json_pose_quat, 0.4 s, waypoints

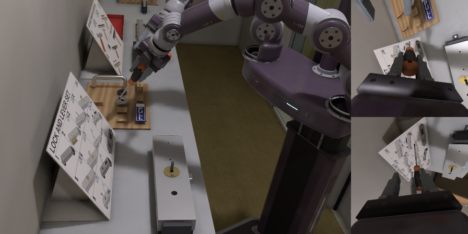R 430 -371 339, 72 19 -66, -65 53 -55, 52. L 489 -287 310, 23 -48 -84, -41 74 -54, 33. Base. Camera 971 681 879, -46 -69 -56, -86 50 8
{"right": {"position": [0.430, -0.371, 0.339], "rotation": [0.394, -0.473, 0.779, -0.115], "gripper": 0.052}, "left": {"position": [0.489, -0.287, 0.310], "rotation": [0.056, -0.238, 0.930, -0.274], "gripper": 0.033}, "base": [0.000, 0.000, 0.000]}

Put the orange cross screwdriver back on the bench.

{"right": {"position": [0.451, -0.365, 0.319], "rotation": [0.394, -0.473, 0.779, -0.114]}, "left": {"position": [0.491, -0.324, 0.312], "rotation": [0.016, -0.377, 0.874, -0.307], "gripper": 0.023}}
